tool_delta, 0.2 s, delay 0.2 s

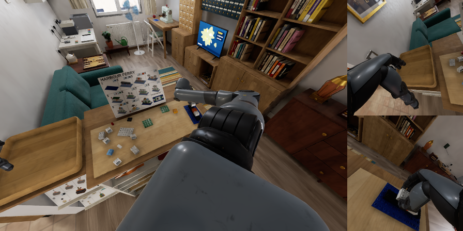R 145 616 626, 0 100 0, 94 0 33, 26, tips 17 24 123, 25 67 124, 6 67 124, -14 42 56. L -520 344 125, 0 100 0, 85 0 -53, 96, tips 17 13 122, 29 -106 123, 6 -107 125, -18 -107 121. Base. Head -58 51. Camera 707, 0 78 63, 100 0 0

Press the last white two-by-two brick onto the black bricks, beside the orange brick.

R500502508500500500485t502518496i499492498m500493497r500500500 L500499500 B500500500
